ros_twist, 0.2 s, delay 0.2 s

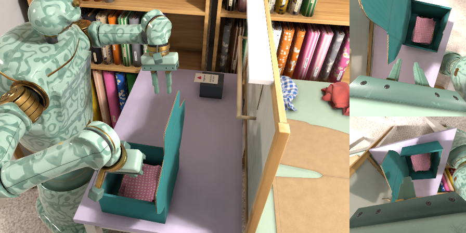R 484 -397 315, 16 41 -90, -99 3 -16, 0. L 495 -59 331, 12 -22 -97, -99 3 -13, 32. Base. Camera 671 -868 944, -12 74 -66, 99 17 0

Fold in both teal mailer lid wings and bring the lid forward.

right_twist: {linear: {x: 0.062, y: -0.058, z: 0.021}, angular: {x: 0.16, y: 0.07, z: 0.02}}
right_gripper: {position: 0.000}
left_twist: {linear: {x: 0.100, y: 0.055, z: 0.002}, angular: {x: -0.10, y: 0.26, z: -0.01}}
left_gripper: {position: 0.032}
cmd_vel: {linear: {x: 0.000, y: 0.000}, angular: {z: 0.00}}
